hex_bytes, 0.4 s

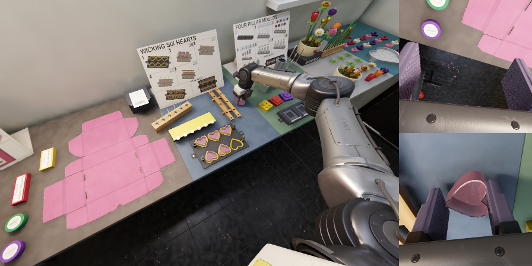R 230 595 595, 0 100 0, 87 0 49, 44. L -603 357 49, 0 100 0, 79 0 61, 94. Camera 1400, 0 85 53, 100 0 0

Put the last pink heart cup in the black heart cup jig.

7F97F97668008008009BD800800800800800800000
